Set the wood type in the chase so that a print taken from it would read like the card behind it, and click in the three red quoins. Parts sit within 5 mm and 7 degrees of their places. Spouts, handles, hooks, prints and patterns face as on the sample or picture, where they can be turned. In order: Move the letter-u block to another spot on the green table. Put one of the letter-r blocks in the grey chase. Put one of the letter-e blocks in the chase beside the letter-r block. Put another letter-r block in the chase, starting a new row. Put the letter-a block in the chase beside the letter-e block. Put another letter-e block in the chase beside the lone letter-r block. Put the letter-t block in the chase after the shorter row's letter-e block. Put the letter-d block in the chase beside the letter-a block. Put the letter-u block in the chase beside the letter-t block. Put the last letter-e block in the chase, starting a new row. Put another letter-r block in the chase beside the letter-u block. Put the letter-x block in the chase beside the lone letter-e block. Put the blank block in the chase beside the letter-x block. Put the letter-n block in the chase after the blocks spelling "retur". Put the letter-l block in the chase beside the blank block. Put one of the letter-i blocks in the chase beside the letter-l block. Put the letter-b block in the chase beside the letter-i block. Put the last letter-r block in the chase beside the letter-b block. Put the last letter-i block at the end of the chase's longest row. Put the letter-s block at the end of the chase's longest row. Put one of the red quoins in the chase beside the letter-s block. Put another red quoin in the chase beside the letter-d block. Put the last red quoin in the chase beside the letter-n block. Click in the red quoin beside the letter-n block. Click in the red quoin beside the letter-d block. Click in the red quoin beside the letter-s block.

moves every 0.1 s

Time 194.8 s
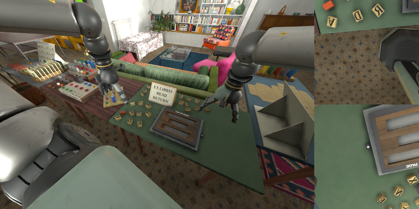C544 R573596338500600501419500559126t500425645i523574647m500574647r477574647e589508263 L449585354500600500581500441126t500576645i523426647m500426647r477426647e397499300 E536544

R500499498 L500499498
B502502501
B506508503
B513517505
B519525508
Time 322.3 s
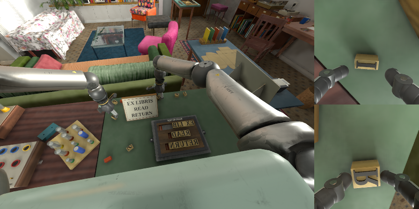C554 R505666390499600503459497591035t500472645i523602629m500525647r477602629e547566332 L424659343497600501586503449047t500533645i523398629m500469647r477402633e388541296 E491554

R501503498t500502499m500497499
Rt500503499i500496503m500494498r500496503 L500499499
Ri500494505r500494505
Rt500504499i500494505r500494505
R501499498i500494504m500494499r500494504
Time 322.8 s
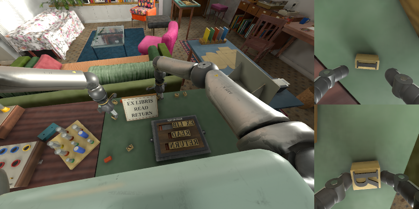C554 R505666390499600503459497591033t500473645i523597634m500524646r477597634e546567332 L424659343497600501586503449047t500533645i523398629m500469647r477402633e388541296 E491554

R501496498i500494504r500494504
R501486498
R502476498
R503470497500499500500
R505469495500495500500e511476502
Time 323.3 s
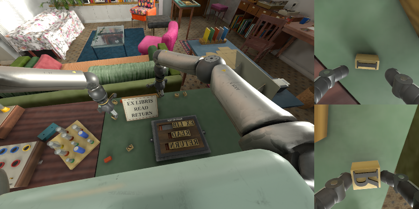C554 R505656390499600503458496590033t500473645i523592637m500524647r477592637e550562333 L424659343497600501586503449047t500533645i523398629m500469647r477402633e388541296 E491554

R512478489500486500500e521475502
R522489483500476500500e535482502
R533495478501468501500e547486499 Le503500502
R541495476501463502500
R544493476500460502500
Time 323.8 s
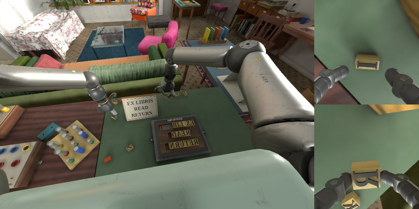C554 R518650381496600504421494561033t500473645i523592637m500524647r477592637e573550333 L424659344497600502586503449047t500533645i523398629m500469647r477402633e388540296 E491554

R544497473500459501500
R536495474500460502500
R528497473499461502500
R519498470499459501500
R512499468500459501500
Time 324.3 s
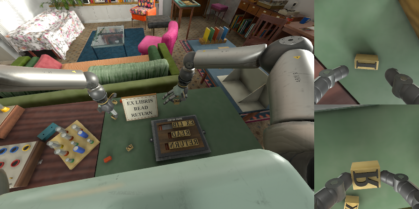C554 R536649365492600499402492481033t500473645i523592637m500524647r477592637e594544326 L424659344497600501586503449047t500533645i523398629m500469647r477402633e388540296 E491554

R507499467500459502500
R503499467499460502500
R494501465498460501500e497491501
R486502463498460501500
R477502462499461501500
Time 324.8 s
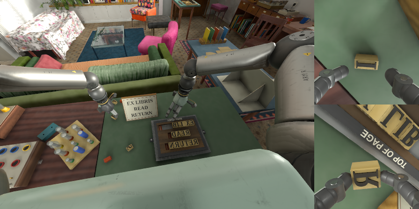C554 R533650346493599491444489418033t500473645i523592637m500524647r477592637e597541324 L424659344497600501586503449047t500533645i523398629m500469647r477402633e388540297 E491554

R473504459499461500500
R473504459498460500500 L500499499
R476504462498462500500e467496512
R483504470498469501500e472496509
R490503478499478501500
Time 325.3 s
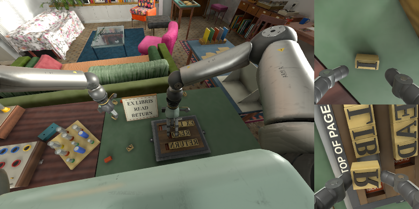C554 R521654327501599486507486401033t500473645i523592637m500524647r477592637e582540330 L424660344497600501586503449047t500533645i523398629m500469647r477402633e388541297 E491554

R497502487499488500500
hold
hold
R500499500
hold
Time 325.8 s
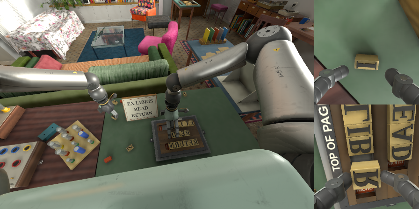C554 R520654325502599486514486402033t500473645i523592637m500524647r477592637e579540331 L424660344497600501586503449047t500533645i523398629m500469647r477402633e388541297 E491554

hold
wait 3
R500500500501499500500
hold
R500499499500500500500
hold
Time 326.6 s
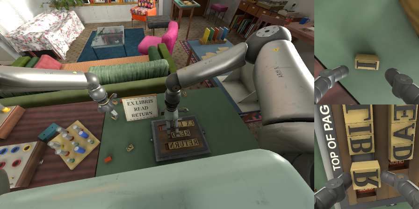C554 R520654325502599486514486402033t500473645i523592637m500524647r477592637e579540331 L424660344497600501586503449047t500533645i523398629m500469647r477402633e388541297 E491554

hold
R502504499 L500502499
R502509498 L500506499500499500500t500498500m500503500r500495496
R504510499499500501500 L500512499t500495500m500506500
R505507500 L500515499t500495500
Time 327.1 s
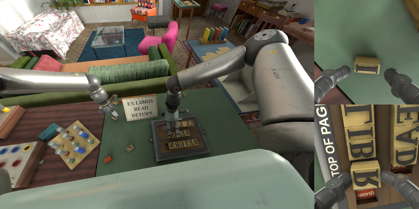C554 R521658325502599485514485402033t500473645i523592637m500524647r477592637e580542331 L424664344497600501586503449041t500531645i523398629m500473647r477398630e389543298 E491554

R503504501 L500513499t500494500m500506500
R501501501 L501507499t500494500m500505500
R501501500502500500500 Lt500494500
R501502499503501500500t500503500i500499501m500495499r500499501 L500501498t500497499i500502502m500506498r500501501
R501503498505500501500t500501500m500498500 L500500499i500506505m500507498r500503503
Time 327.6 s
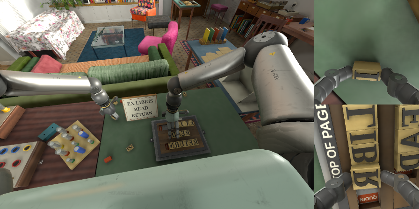C554 R522659326501599487514487402033t500473645i523592637m500524647r477592637e580543331 L424667344497600501586503449033t500526645i523398629m500475647r477397629e389546298 E491554

R501504497507500501500t500499500i500500499m500501500r500500499 Lr500505504
R501503496507500501500i500500499r500500499 Li500505504m500505498
R501501497505500501500t500499500m500501500e505507499 L500497499i500505504r500503503
R501500498503500501500t500499500i500501500r500501500 L501487499i500505504r500505504
R501500498501500500500t500497500m500503500e503507500 L501476499500499500500
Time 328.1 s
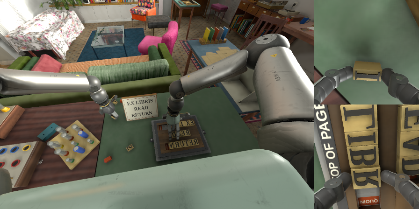C554 R522660325499600497514497401036t500472645i523592637m500526647r477592637e583545330 L424664343497600501586503449033t500527645i523406636m500476646r477403634e389544298 E491554

Rt500495500m500504500e502507500 L503469498500498500500
Rt500496500i500503498m500504500r500503498 L507469496500496500500i500500499m500505499r500501501
Rt500498500i500506495r500506495 L518478490500487501500
R500498500i500506495r500506495 L532487485500476501500i500501500r500499499
R501495500i500506496r500506496 L544493479500468502500i500501501r500498498
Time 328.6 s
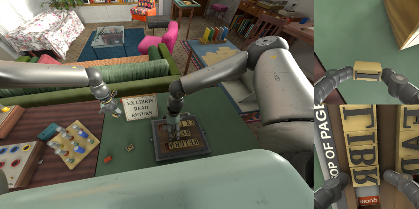C554 R522659325500600497514497401044t500468645i523597633m500530647r477597633e583546331 L434651339496600501597504475033t500527645i523408637m500476646r477407637e389538297 E491554

R501491500m500500499 L552494475500463502500
R503488499i500503498r500503498 L556495474499460502500
R506488497t500499500i500502498m500501500r500502498 L555496477499459502500
R514490496501500500500t500498500m500502500 L556497481499459503500
R524492495 L557498485499460502500e547504522
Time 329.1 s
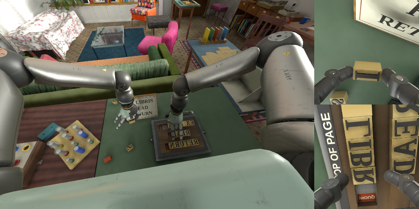C554 R527654324500600498514498401046t500467645i523601631m500531647r477601631e588542329 L465649327493600496587508548033t500527645i523409638m500476646r477409638e405543308 E491554

R532494493i500503497r500503498 L557499487499460502500e550500519
R535495492501500500500 L558500490498459502500e550500515
R536496492r500502498e540506479 L559502493498459501500e550506512
R535496492e540509477 L558503497498460501500e545513509
R535498492501500500500i500503497 L557504499498460500500e543515506
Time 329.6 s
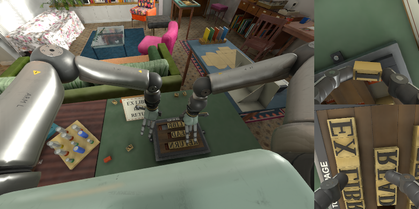C554 R545652321499600499514500401047t500467645i523601631m500532647r477603629e607543318 L496651323496599488530513595033t500527645i523409638m500476646r477409638e432545316 E491554

R534501492 L555506499498462500500e542513503
R528501494501500499500e528510476 L545505499499468500500e535510501
R520502494e521513481 L530504499500478500500e522512500
R510500497e512507489 L515502499500488500500
R502499499 L504501499500495500500
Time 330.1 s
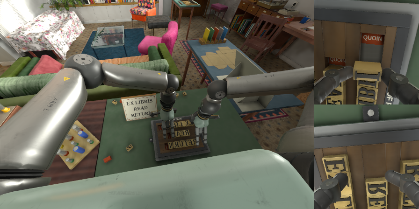C554 R557653318500600500514500401047t500467645i523601631m500532647r477603629e621548307 L514653323501599486487514598033t500527645i523409638m500476646r477409638e447551316 E491554

R499499499
L499500499500500499500
hold
hold
hold
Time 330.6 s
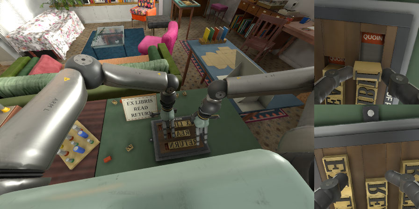C554 R558653318500600500514500401047t500467645i523601631m500532647r477603629e621547307 L515653323502599485486515598033t500527645i523409638m500476646r477409638e448552316 E491554

L498499499
R498499499
R497499499
hold
hold
hold
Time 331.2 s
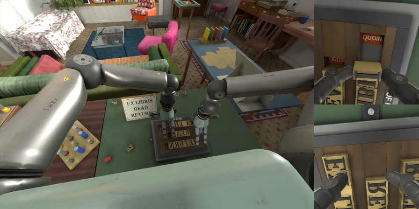C554 R557653318500600500514500401047t500467645i523601631m500532647r477603629e621547307 L515653323502599485486515598033t500527645i523409638m500476646r477409638e447552316 E491554

L499504498501500500500
L500510497502500501500
L502510498
L504507500501500500500
L502504501
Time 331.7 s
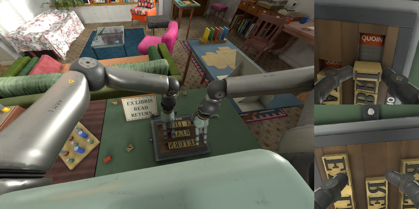C554 R557653318500600500514500401047t500467645i523601631m500532647r477603629e621547307 L516657323501599487486513598033t500527645i523409638m500476646r477409638e449554316 E491554

L500502501
L499501501501500500500
L499501499503500500500m500503499r500496497
L500503498506500501500t500499500m500501500r500499499
L500504497507500501500t500501500m500501500r500499500
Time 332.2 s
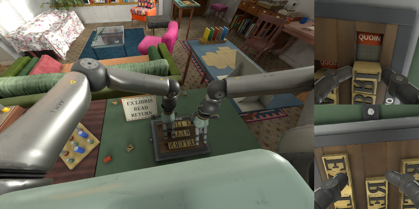C554 R557653318500600500514500401047t500467645i523601631m500532647r477603629e621547307 L516659323500600492486508599034t500527645i523409638m500475647r477409638e450555316 E491554

L500503496507500501500m500500499
L500502497505500500500t500502500m500500499r500499499
L500500498503500500500t500502500m500499500
Lt500504500m500497500r500502502
Lt500505500m500496500
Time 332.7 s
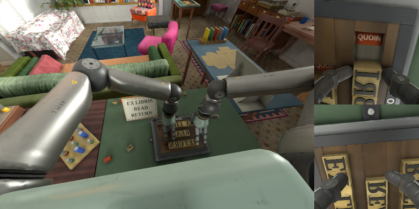C554 R557653318500600500514500401047t500467645i523601631m500532647r477603629e621547307 L516660323500600500486500599038t500529645i523409638m500474646r477409638e451555316 E491554

Lt500503500i500498499r500499500
Lt500502500r500497498
Lr500497498
L499495498i500499499r500497498
L499490499i500495496r500494495
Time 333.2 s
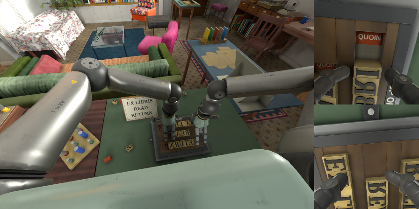C554 R557653318500600500514500401047t500467645i523601631m500532647r477603629e621547307 L516659322500600500486500599044t500532645i523407637m500471646r477407637e451554316 E491554

L497487499500501500500i500493494m500499500
L493487499500504500500t500501500i500493494m500497500
L484491500500510500500i500495496r500496497
L473494501500517500500i500496497
L464494502500522500500t500501500e472484500
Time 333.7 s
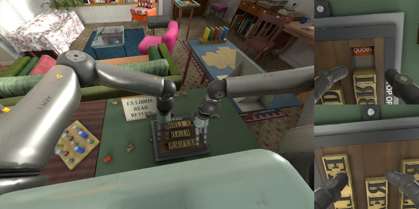C554 R557653318500600500514500401047t500467645i523601631m500532647r477603629e621547307 L508654323499600500505500600047t500533645i523397629m500468646r477403634e444549316 E491554

R498499499 L459494501500525500500r500496496e468482498
R495499497501501500500 L458493501500526499500r500496496e466483496
R488498495500503500500 L458494502499526499500
R472497492500508500500 L458495502500526500500r500498498
R457497488500513500500 L458497502500526500500
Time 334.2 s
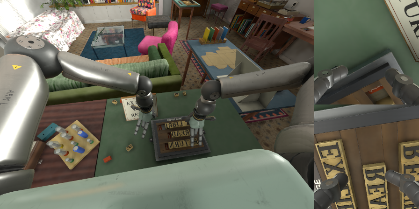C554 R548652316500600501505501400047t500467645i523601631m500532647r477603629e616547312 L485651325499600500552500585048t500533645i523397629m500468646r477403634e425539314 E491554

R447496485499516500500 L457497502500526500500
R442495484499518500500e437499538 L457497502500526500500
R441496483500518500500e432500533 L458498502500527500500
R441498483500518500500e432505526 L459499502500527500500
R441499483499519500500e433506519 L460501501500526500500
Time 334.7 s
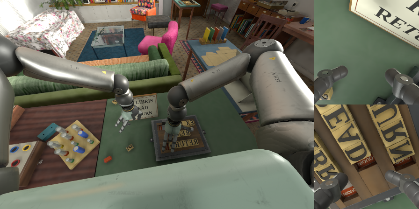C554 R517651307500600499472499404047t500467645i523601631m500532647r477603629e582548331 L463651327499600500587501549048t500533645i523397629m500468646r477404635e408534307 E491554

R440499484499519501500e433504512 L459501502501526500500e468504485
R441501483500519501500e432496506 L458503502500526500500e465510483
R442502483500518501500e435498500 L459503502500525500500e467513482
R441504484500518501500e440507495 L462502501500524500500e468515481
R442505484500518501500 L468502501500521500500e474511483
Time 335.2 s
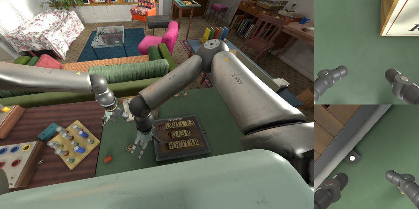C554 R487652299499600499443498418047t500467645i523601631m500532647r477603629e545549333 L443652328500600500600500508048t500533645i523397629m500468646r477404635e390537297 E491554

R443507484500518501500 L479500501501514500500
R446509484500517501500 L491499500501507501500
R456511487500514501500 L499499500500503501500
R469512491500510501500
R484509495500505501500
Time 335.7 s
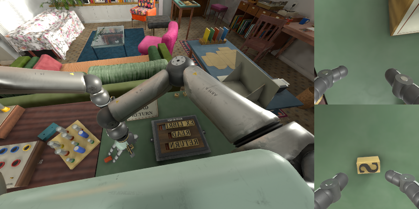C554 R459658292498600498422498438047t500467645i523601631m500532647r477603629e521558326 L437653329499600500600501494048t500533645i523397629m500468646r477404635e386538295 E491554

R495505498500502501500 L501499499
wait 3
R501499499
hold
hold
R502499499
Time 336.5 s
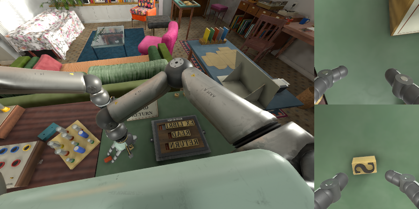C554 R459659292498600499421497439047t500467645i523601631m500532647r477603629e520559325 L436653329499600500600501494048t500533645i523397629m500468646r477404635e386538294 E491554

R503499499
hold
hold
hold
R501502500 L499499502
R502506500t500502500i500502498m500498500 L496499505
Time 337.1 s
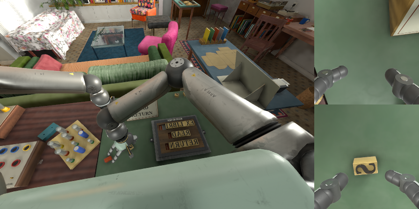C554 R459659292498600499421497439047t500467645i523601631m500532647r477603629e520559325 L436653329499600500600501494048t500533645i523397629m500468646r477404635e386538294 E491554

R502512499t500505500m500495500 L489498513
R501516499500499501500t500505500m500491500 L481497521e495508497
R501513499t500505500m500495500 L475496526e493510496
R501508500t500505500m500495500 L472496529
R501503499t500505500m500496500 L478496529501500501500
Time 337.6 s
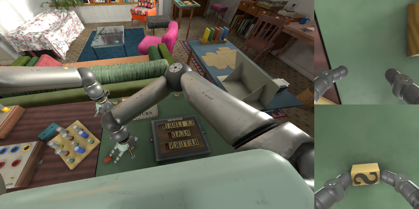C554 R459666292497600499422497438035t500472645i523600632m500525647r477603629e520564325 L425652341499600500600500494048t500533645i523397629m500468646r477404635e384541293 E491554

Rt500501500m500498500 L484498530
Rt500502499i500501499m500495498r500496503 L491499531
Ri500499501r500494505 L497500532500500501500
Rt500504499i500498502m500494499r500494505 L503500532
R501497499r500495504 L508502531
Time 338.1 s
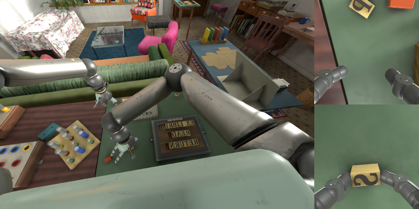C554 R460667292497600499422497438033t500473645i523598633m500524646r477598633e520564324 L420652359498600500600502494048t500533645i523397629m500468646r477404635e393543300 E491554

R501487499i500498501r500494504 L516503532501500501500
R501476500r500495504 L522504532
R503470501501499500500 L524508531500500501500
R508469502500496500500i500496503m500494498r500498502e506478505 L522511529
R520476510499489500500e521479511 L516511520501500501500
